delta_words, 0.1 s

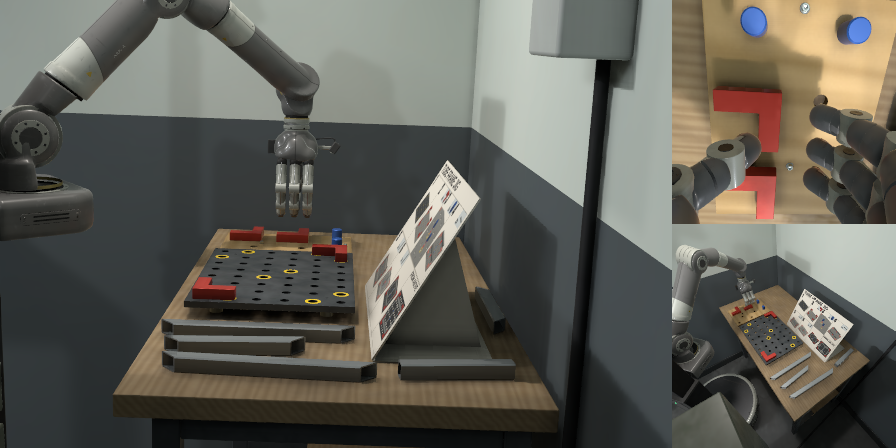R -83 393 2070, 0 100 -6, 1 -6 -100, 37, tips 0 -31 176, 30 29 178, 0 29 178, -30 29 178. Base. Camera 483, 1 21 98, 100 -4 0

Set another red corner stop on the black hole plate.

R left 7 down 12 away 14 cw 3 close 1t500500500i500500500m500500500r500500500 B500500500
